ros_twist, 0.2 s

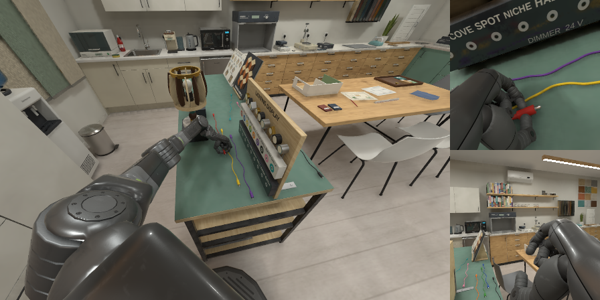R 386 -332 452, 38 79 -49, 79 1 62, 15, tips 17 25 107, 17 68 108, 6 43 75, -10 40 66, -22 39 60. L 556 398 -2, -16 -25 -95, -83 55 -1, 0, tips 18 -36 106, 19 -57 107, 6 -44 64, -10 -41 57, -21 -40 52. Base. Head 35 44. Camera 61 47 607, 59 41 -69, 57 -82 0

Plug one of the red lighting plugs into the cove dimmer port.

right_twist: {linear: {x: 0.002, y: 0.001, z: 0.000}, angular: {x: 0.00, y: 0.00, z: 0.00}}
right_gripper: {position: 0.015}
right_thumb: {thumb_x: 0.000, thumb_y: 0.000, thumb_z: 0.000}
right_index: {index_x: 0.000, index_y: 0.000, index_z: 0.000}
right_middle: {middle_x: 0.000, middle_y: 0.000, middle_z: 0.000}
right_ring: {ring_x: 0.000, ring_y: 0.000, ring_z: 0.000}
right_little: {little_x: 0.000, little_y: 0.000, little_z: 0.000}
left_twist: {linear: {x: -0.023, y: -0.022, z: 0.074}, angular: {x: -0.14, y: -0.05, z: 0.19}}
left_gripper: {position: 0.000}
left_thumb: {thumb_x: 0.000, thumb_y: 0.011, thumb_z: 0.013}
left_index: {index_x: 0.001, index_y: -0.011, index_z: 0.016}
left_middle: {middle_x: 0.000, middle_y: 0.000, middle_z: 0.000}
left_ring: {ring_x: 0.000, ring_y: 0.000, ring_z: 0.000}
left_little: {little_x: 0.000, little_y: 0.000, little_z: 0.000}
cmd_vel: {linear: {x: 0.000, y: 0.000}, angular: {z: 0.00}}
head: {pan: 0.00, tilt: 0.00}
